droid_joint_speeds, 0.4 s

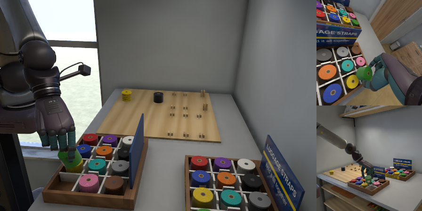R joints 46 13 -5 112 -6 21 11, 361 -364 106, -3 3 -100, 55 -84 -4, 26, tips 15 17 124, 15 73 125, 7 44 63, -10 42 56, -22 42 51. Torso joints 598. Base. Camera 576 -857 455, 1 91 -41, 100 0 2

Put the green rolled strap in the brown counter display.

[-0.41, 0.14, -0.31, -0.06, -0.75, 0.04, 0.35, 0.88, 0.000, 0.000, 0.000, 0.000, 0.000, 0.000, 0.000, 0.000, 0.000, 0.000, 0.000, 0.000, 0.000, 0.000, 0.000, 0.000, 0.000, 0.000, 0.000]
